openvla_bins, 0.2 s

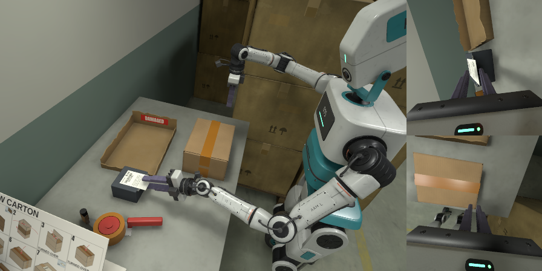R 130 -159 1253, -10 78 62, 21 -59 77, 12. L -232 193 1051, -93 -2 38, 19 82 53, 31. Base. Camera 911, 10 -78 -62

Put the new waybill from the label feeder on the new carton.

128 128 128 128 128 128 25 128 128 128 128 128 128 0 128 128 128
